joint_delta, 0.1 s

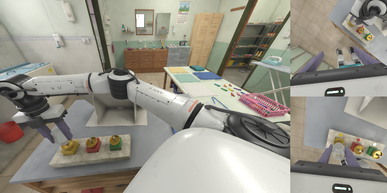R joints 93 5 -90 54 -87 92 88, 571 -35 143, -1 0 -100, -63 -78 1, 51. L joints 141 23 -112 83 -45 97 -126, 426 112 391, 0 0 -100, 0 -100 0, 128. Torso joints 372. Base. Head -52 34. Camera 125 -69 539, 51 -65 -57, -78 -62 0

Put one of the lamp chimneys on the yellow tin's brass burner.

R491506496508494488502494 L500501500501500500500500 B500500500 E500500
